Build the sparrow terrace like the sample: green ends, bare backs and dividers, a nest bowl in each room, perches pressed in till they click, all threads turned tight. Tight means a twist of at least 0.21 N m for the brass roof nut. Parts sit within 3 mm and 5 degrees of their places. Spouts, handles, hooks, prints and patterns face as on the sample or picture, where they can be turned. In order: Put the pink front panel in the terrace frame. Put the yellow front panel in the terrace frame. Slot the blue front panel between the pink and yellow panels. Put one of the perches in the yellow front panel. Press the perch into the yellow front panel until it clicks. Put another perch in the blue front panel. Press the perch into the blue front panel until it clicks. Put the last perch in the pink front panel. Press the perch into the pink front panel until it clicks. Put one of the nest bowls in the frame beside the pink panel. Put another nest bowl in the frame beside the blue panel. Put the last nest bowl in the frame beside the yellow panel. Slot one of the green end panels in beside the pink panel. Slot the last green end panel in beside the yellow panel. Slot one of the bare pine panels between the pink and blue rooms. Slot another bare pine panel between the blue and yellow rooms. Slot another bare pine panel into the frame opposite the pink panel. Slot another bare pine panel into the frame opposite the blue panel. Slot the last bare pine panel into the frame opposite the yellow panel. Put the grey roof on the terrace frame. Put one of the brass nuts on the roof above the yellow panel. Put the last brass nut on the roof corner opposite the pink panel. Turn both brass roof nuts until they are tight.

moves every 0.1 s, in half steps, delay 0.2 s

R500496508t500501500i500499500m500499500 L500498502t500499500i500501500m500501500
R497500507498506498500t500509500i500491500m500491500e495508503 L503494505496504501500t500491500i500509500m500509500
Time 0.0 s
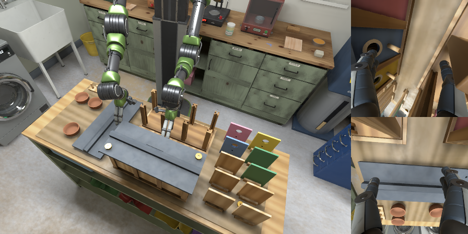C551 R440697416500600500475500403126t500425646i512574647m488574647e435611481 L499696384487588454522548585126t500575645i512426647m488426647e524646479

R496504503495512497500t500512500i500488500m500488500e490526510 L508490509492512500500t500488500i500512500m500512500
R489510498493524493500t500511500i500489500m500489500 L513482516485522499500t500489500i500511500m500511500
R482514493488534490500t500510499i500490499m500490499 L517476521479532498500t500489500i500511500m500511500
R472516493487540486500t500511500i500489500m500489500 L516470527475538499500t500489500i500511500m500511500
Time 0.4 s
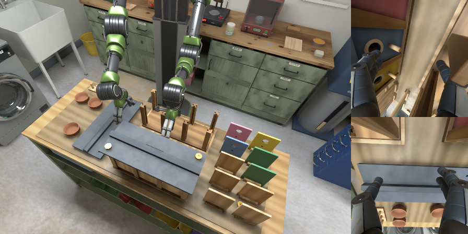C551 R440697415501600499470499405112t500435646i512564647m488564647e434613481 L500695384485587452526550583113t500566646i512436647m488436647e524647480

R466516495487542486500t500511500i500489500m500489500 L513468534475540497500t500489500i500511500m500511500
R458512496489542484500t500512500i500488500m500488500 L510464541477540497500t500489500i500511500m500511500
R453510501491544484500t500511500i500489500m500489500 L507462544477542497500t500489500i500511500m500511500
R446506507491544484500t500511500i500489500m500489500 L501460547479542496500t500489500i500511500m500511500
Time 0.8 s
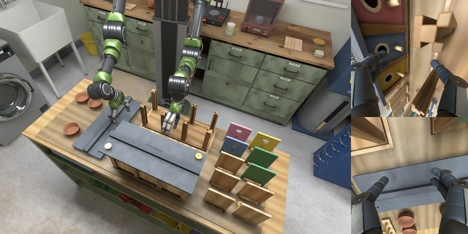C551 R436700412507599491448496415088t500447646i512552647m488552647e429624487 L502690389475579445543560567088t500553646i512448647m488448647e528655489

R441504512491544484500t500511500i500488500m500488500 L496458552479542496500t500489500i500511500m500511500
R434500518492542483500t500512500i500488500m500488500 L493456555481542496500t500489500i500512500m500512500
R429496523492542483500t500512500i500488500m500488500 L489456557482544493500t500488500i500512500m500512500
R424490528492542483500t500512500i500488500m500488500 L485456558482544493500t500488500i500512500m500512500
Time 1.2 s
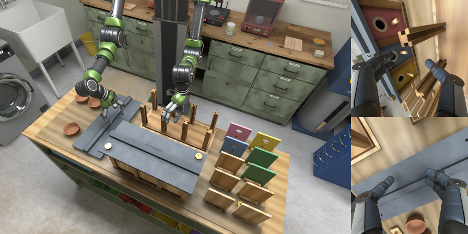C551 R426702413514598483427498432061t500460646i512538647m488538647e421634494 L502683397462573443559567545063t500540646i512461647m488461647e531661499

R421488533492542483500t500513500i500488500m500488500 L481458559482544491500t500487500i500513500m500513500
R418484539494544483500t500502499i500498499m500498499 L480458561482544491500t500494500i500505500m500505500
R415480544494544483500t500511497i500492498m500492498 L480458561484544491500t500490497i500508498m500508498
R414476550492544483500t500505500i500495500m500495500 L478460560483542489500t500495500i500504500m500504500
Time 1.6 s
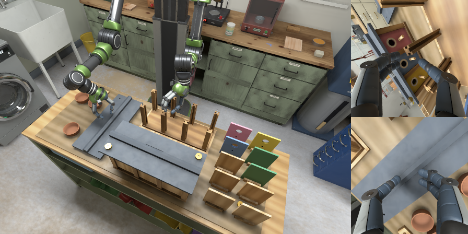C551 R413700417518595474412504453033t500475646i512525647m488525647e414643504 L499675407450569447571567520034t500526646i512475647m488475647e532665507

R413472555492542483500t500510498i500492499m500492499 L475460558483542489500t500490497i500508498m500508498
R412468561492542483500t500518493i500485496m500485496 L475464558483542487500t500481492i500515495m500515495
R411464565492542483500t500503499i500497499m500497499 L475464558483542487500t500497499i500503499m500503499
R412460571491542484500t500495502i500502501m500502501 L475468556483542487500t500491497i500508498m500508498
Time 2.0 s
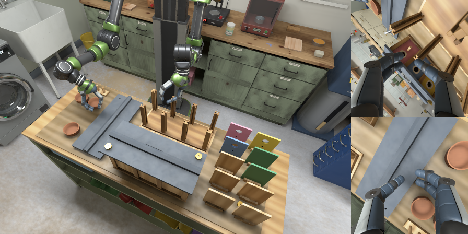C551 R397696425520592466403513477020t500482644i512519646m488519646e409651516 L495668417441567455577563493019t500518644i512481646m488481646e533667513

R413458575491544486500 L473470557483542485500t500511505i500493503m500493503
R416454578491544486500 L474472554485542485500
R419452582491544486500i500502501m500502501 L472474553485542485500
R422450585489542486500 L471476549485542485500
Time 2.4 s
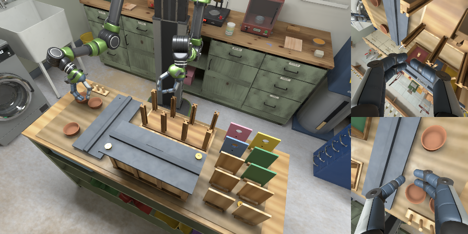C551 R381689437518588456402522502019t500482645i512518646m488518646e405658529 L490663427437568463578554467010t500513643i512486645m488486645e533668518

R424448589489542486500 L471480549482542483500
R427448594489542486500 L471484547482542483500
R432446598489544486500 L471486547482542483500
R437446601489544488500 L470488543485542485500
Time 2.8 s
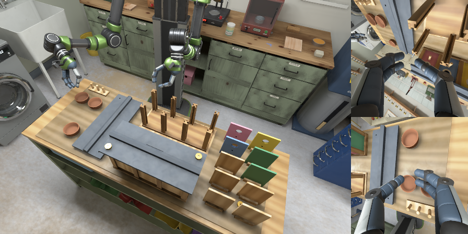C551 R367680452513583446409531526021t500480645i512519647m488519647e405662541 L484659436436572473571541443021t500519645i512481646m488481646e532669521

R442444604489544488500 L470492541485542485500
R448446605489542488500 L467494539485542485500
R451446608489542486500 L465498540485542485500
R457448611489544486500 L465502538485542485500
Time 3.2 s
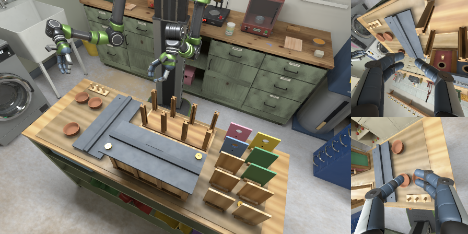C551 R355671470504579438421541547021t500480645i512519647m488519647e407666552 L478657444438576482557528423021t500520645i512481646m488481646e532669523

R460448614489544486500 L463504538485542485500
R467450617489544488500 L463508536485542487500
R473452618489542488500 L461510537485544489500
R477456619489542488500 L459514537487544488500
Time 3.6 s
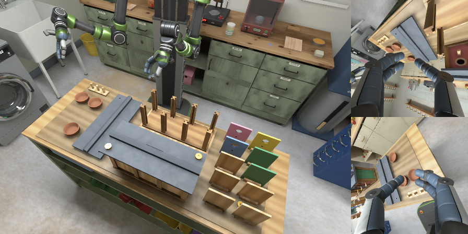C551 R346662489494574433440551562021t500480645i512519647m488519647e411668560 L472658450442581490537515408021t500520645i512481646m488481646e531669525

R484458620489542488500 L456518536488544490500
R488460621489544488500 L454522536488544490500
R494462622487544488500 L453524538490546492500
R500470608490538490500 L453528540491546494500
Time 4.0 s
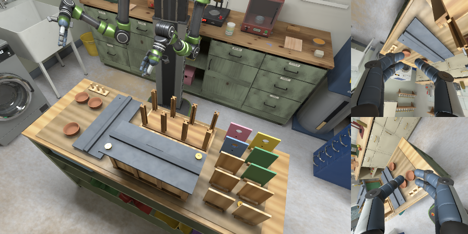C551 R341654510482571432462559571021t500480645i512519647m488519647e417670566 L464661457446584499512506401021t500520645i512481646m488481646e530670527

R503478585492530491500 L452530543493546497500
R505486554495520495500 L457530539494540499500
R504492528 L466524532496532501500
R502496512500504498500 L478516521498522500500
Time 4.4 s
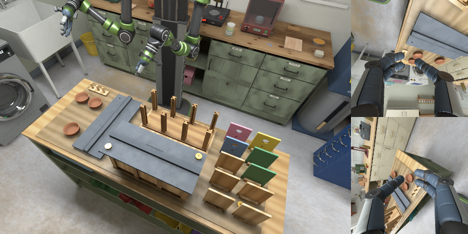C551 R340649528471568433482565574021t500480645i512519647m488519647e424671569 L455666464451587509484501401021t500520645i512481646m488481646e530670528

hold
L497502505
hold
hold
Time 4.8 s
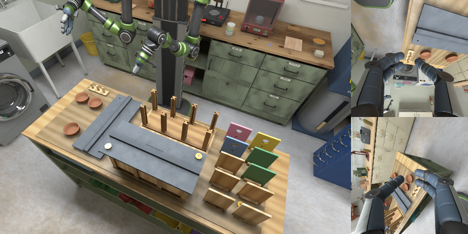C551 R340648530470568433485566574021t500480645i512519647m488519647e425671570 L451669467452587514472499404021t500520645i512481646m488481646e530670529

R504498501
hold
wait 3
R505496503 L505496503
hold
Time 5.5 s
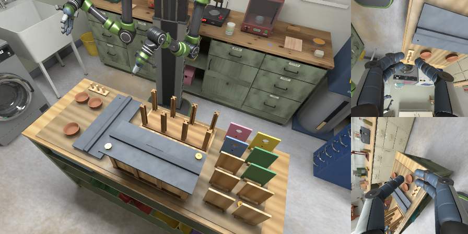C551 R340648530470568433485566574021t500480645i512519647m488519647e425671570 L450669467452587514472499404021t500520645i512481646m488481646e530670529

R505496503
L504498501
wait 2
L505492505500502500500
L508484511
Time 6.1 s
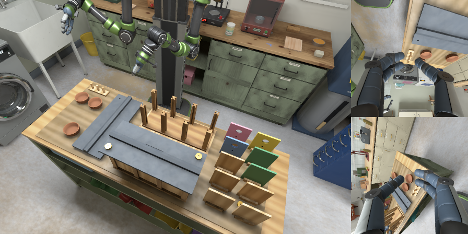C551 R341648530470568433485566574021t500480645i512519647m488519647e425671570 L451669467452587514472499404021t500520645i512481646m488481646e530670529

L509480513502502502500
L508482511
L506488507
hold
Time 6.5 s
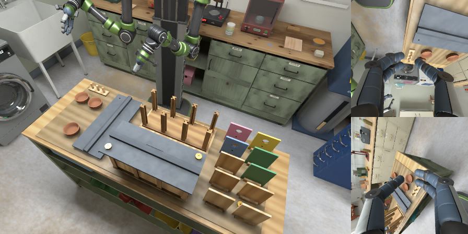C551 R341648530470568433485566574021t500480645i512519647m488519647e425671570 L452667468452587514471500404021t500520645i512481646m488481646e530670529

L503496504
hold
hold
hold
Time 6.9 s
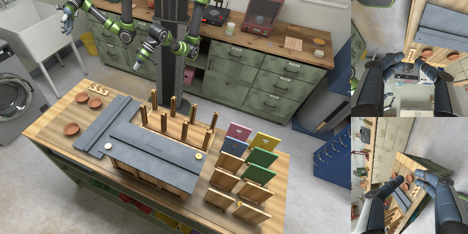C551 R341648530470568433485566574021t500480645i512519647m488519647e425671570 L452665469452586515471500404021t500520645i512481646m488481646e530670529

hold
B500501500
B501506499
B502512498
B504519497
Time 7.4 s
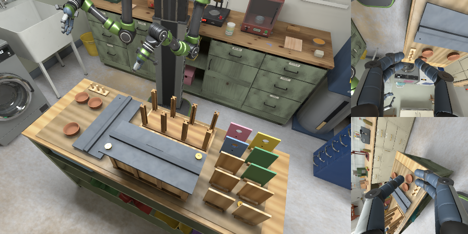C551 R341648530470568433485566574021t500480645i512519647m488519647e425671570 L452665469452586515471500404021t500520645i512481646m488481646e530670529

B505525497
L508500498 B506531496
B507536496
B508542495
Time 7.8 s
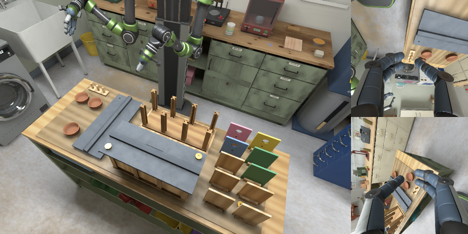C551 R347648528469568433486566574021t500480645i512519647m488519647e432671567 L458665467452587515470500405021t500520645i512481646m488481646e536670525

B509547494
B510552493
B511556492
B512560492
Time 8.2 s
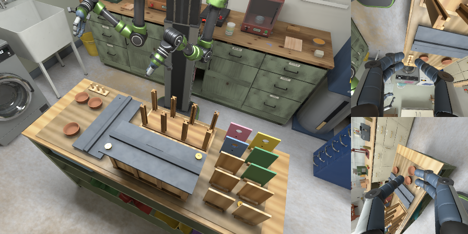C551 R362648522468568434487566574021t500480645i512519647m488519647e448671560 L472665459453587516468500405021t500520645i512481646m488481646e552670517

B513563491
B514566491
B514568491
B514570491
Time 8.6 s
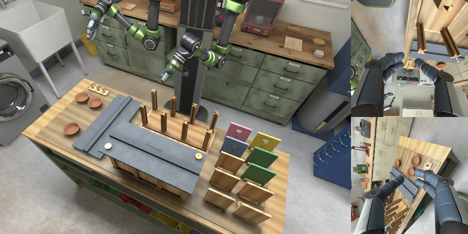C551 R385648514467568435489566574021t500480645i512519647m488519647e471671549 L493665448453586517466500406021t500520645i512481646m488481646e573670504

B514572490
B514573490
B514573491
B514572491
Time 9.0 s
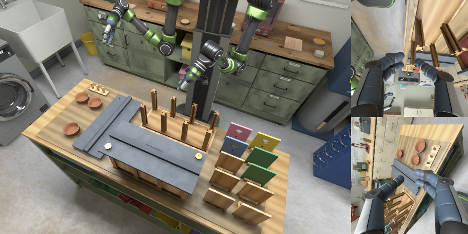C551 R410648503465568436491566575021t500480645i512519647m488519647e498671536 L517665434453586519463500407021t500520645i512481646m488481646e599670488

B514571490
B514570490
B514568491
B513565492
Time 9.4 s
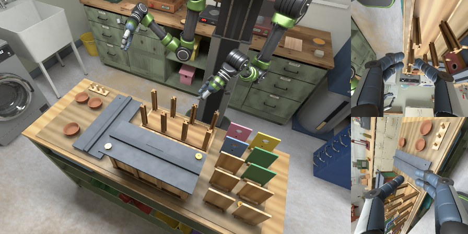C551 R437648492463568437493566575021t500480645i512519647m488519647e525671522 L542665420454586520461500408021t500520645i512481646m488481646e625670471

B513562492
B512558492
R501500504 B511554492
B509550493
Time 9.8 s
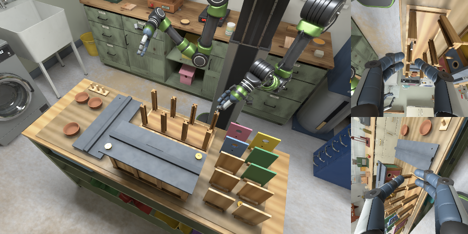C551 R461648480461568438495566575021t500480645i512519647m488519647e550671509 L563665405454586521458500409021t500520645i512481646m488481646e648670454

B508545494
B508540495
B507534496
B505528496
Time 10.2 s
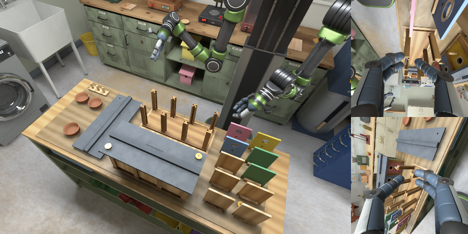C551 R479648471460568439496566575021t500480645i512519647m488519647e568671498 L580665394455586522456500410021t500520645i512481646m488481646e665670441

B504522497
B503516498
B502510499
hold
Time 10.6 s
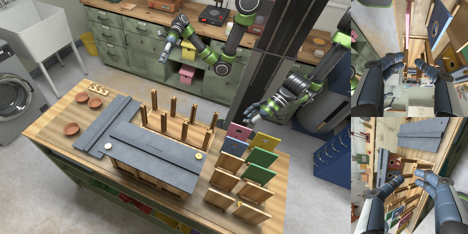C551 R490648465459568439497566575021t500480645i512519647m488519647e579671491 L590665387455586523455500410021t500520645i512481646m488481646e676670434

hold
L499502504
R501498506503504495500 L503514505502500500500
R504494507506508491500 L509530506505502497500
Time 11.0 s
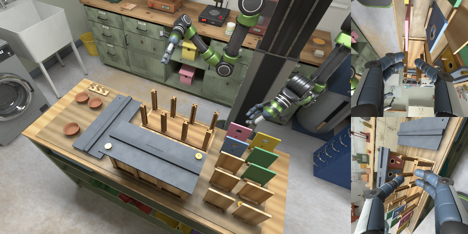C551 R492648465459568439497566575021t500480645i512519647m488519647e581671490 L591665386455586523455500411021t500520645i512481646m488481646e678670432

R506490511509512486500 L516550507507502496500
R507488513511514482500 L517560511509502496500
R505490515511512483500 L515558511509502496500
R505492513509510486500 L510544510507502496500
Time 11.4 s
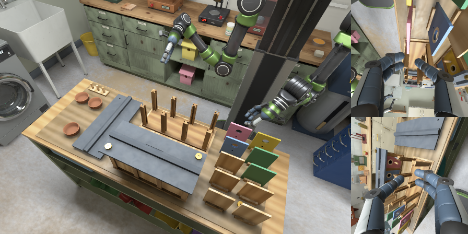C551 R491648466460572443503563577021t500480645i512519647m488519647e580671490 L592670387457586525455503411021t500520645i512481646m488481646e679670434

L507526507
hold
hold
L502500502
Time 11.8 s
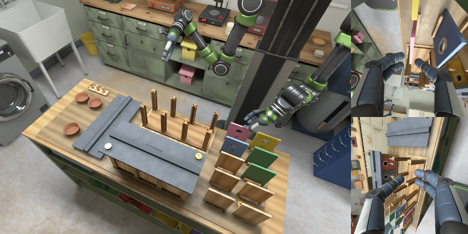C551 R492646468463578450514558580021t500480645i512519647m488519647e577670491 L594679389459586530454509412021t500520645i512481646m488481646e683671436

hold
hold
L502516500
L502532500500498500500t500498500i500503500m500503500
L502542500t500497499i500502500m500502500
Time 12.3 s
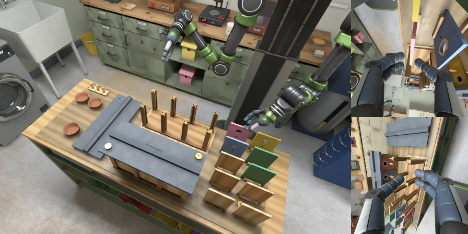C551 R492646468463578450514558580021t500480645i512519647m488519647e576670491 L594679389459586530454509412021t500520645i512481646m488481646e683671437

L502540500t500498500i500502500m500502500
L502536502t500496499i500502499m500502499
L502530502500500500500t500491497i500506498m500506498
L502520502t500499500i500501500m500501500
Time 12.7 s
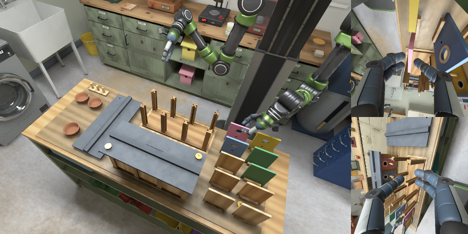C551 R492647468463578450514558580021t500480645i512519647m488519647e576670491 L593686389459586530455509411017t500517645i512483646m488483646e685671438

Lt500495498i500505499m500505499
Lt500505502i500498501m500498501
Lt500500502i500501501m500501501
Lt500500502i500502501m500502501
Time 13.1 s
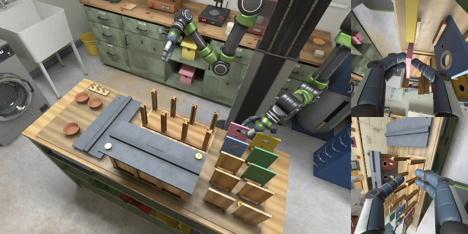C551 R492647468463578450514558580021t500480645i512519647m488519647e576670491 L593690389459586530455509411009t500512643i512487645m488487645e686671439

Lt500497501i500503501m500503501
Lt500495500i500504500m500504500
Lt500495500i500505500m500505500
Lt500500499i500505500m500502500
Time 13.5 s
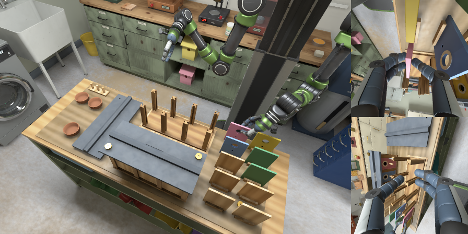C551 R492647468463578450514558580021t500480645i512519647m488519647e576670491 L593690389459586530455509411007t500512646i512488647m488488647e687671439

Lt500495497i500504498m500504498
Lt500489494i500507496m500508496
L502496502t500484492i500510495m500511495
L502476502m500510496
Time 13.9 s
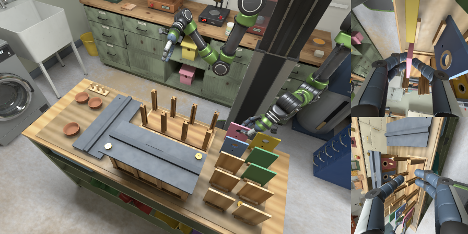C551 R492647468463578450514558580021t500480645i512519647m488519647e577670491 L593690389459586530455509411004t500512645i512490647m488490646e687671439

L498454502t500486494
L480434502
L456426505
L426424509
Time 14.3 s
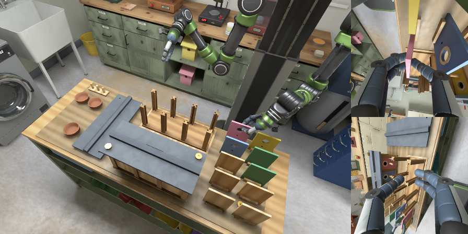C551 R492646468463578450514558580021t500480645i512519647m488519647e576670491 L593685389459586530455509411003t500510644i512490646m488490646e686671439

L405426515502498500500
L392434520
L385440526
L384446530500502502500
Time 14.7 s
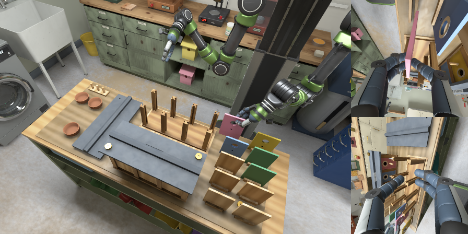C551 R492646468463578450514558580021t500480645i512519647m488519647e577670491 L580672390459586530455510411003t500510644i512490646m488490646e674669431

L382450534
L385452538
L384454544498500502500
L387454548
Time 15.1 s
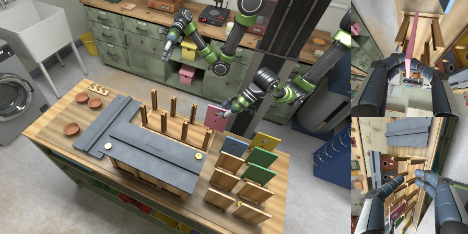C551 R492647468463578450514558580021t500480645i512519647m488519647e577670491 L558663395459586531454510412003t500510644i512490646m488490646e656663425

L388454553
L391452557498500502500
L394452560t500487494i500511495m500511495
L397450566
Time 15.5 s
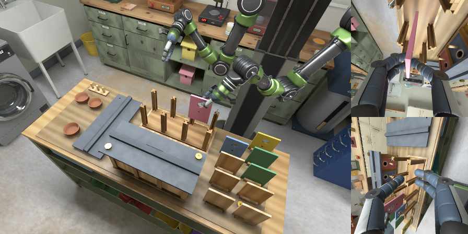C551 R492647468463578450514558580021t500480645i512519647m488519647e577670491 L538656403459586530454509412003t500510644i512490646m488490646e639655425

L402450569498498502500
L403450575
L406452578
L409460584
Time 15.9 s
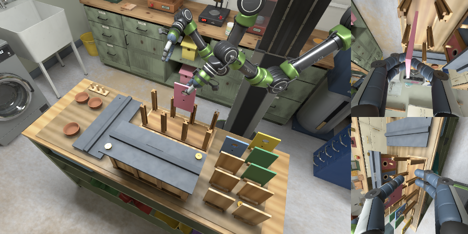C551 R492647468463578450514558580021t500480645i512519647m488519647e577670491 L519647415458586529455508411003t500510644i512490646m488490646e625643428

L415468585
L431480573500500500500
L449488559500502500500
L470498541
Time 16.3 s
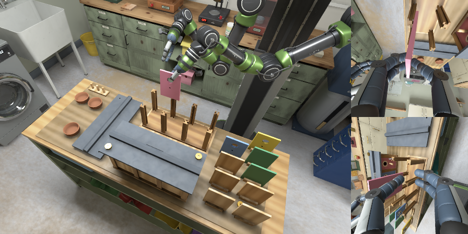C551 R492647468463578450514558580021t500480645i512519647m488519647e577670491 L502641429458586529455508411003t500510644i512490646m488490646e612630434

L483504526
L493510514
L497512507
L501510504
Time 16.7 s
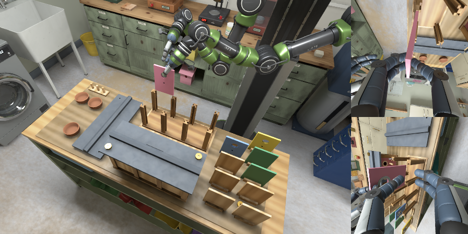C551 R492647468463578450514558580021t500480645i512519647m488519647e577670491 L496641436459586530454509412003t500510644i512490646m488490646e608623438

L502506502
hold
Lt500488495
L504498501
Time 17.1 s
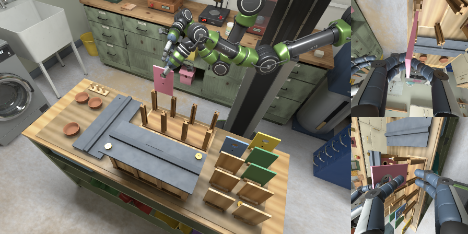C551 R492647468463578450514558580021t500480645i512519647m488519647e577670491 L495643436459586530454508412003t500510644i512490646m488490646e608623439

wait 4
L504496501
hold
hold
hold
L505502497504498501500
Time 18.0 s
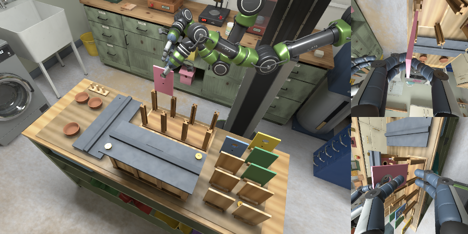C551 R492647468463578450514558580021t500480645i512519647m488519647e577670491 L495643436459586530454508412003t500510645i512490646m488490646e608623439

L507506493
L509510492504498501500
L507512496502500502500
L504514501
L502514502
